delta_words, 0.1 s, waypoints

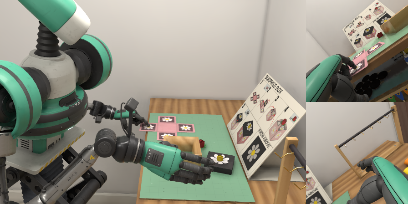R 101 422 688, 68 40 61, 68 -2 -74, 96, tips 15 -12 123, 21 106 124, 4 106 125, -13 107 122, -28 104 102. L -56 664 1306, 60 80 -5, -80 60 4, 48, tips 15 -6 124, 15 -94 125, 6 -44 75, -10 -40 66, -21 -39 60. Camera 654, 0 37 93, 100 -1 0

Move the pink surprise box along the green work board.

R up 1 L up 2 away 1 tipnear 1 cw 2 tipright 5 close 8t500491500i500503500m500500499r500500500l500500500
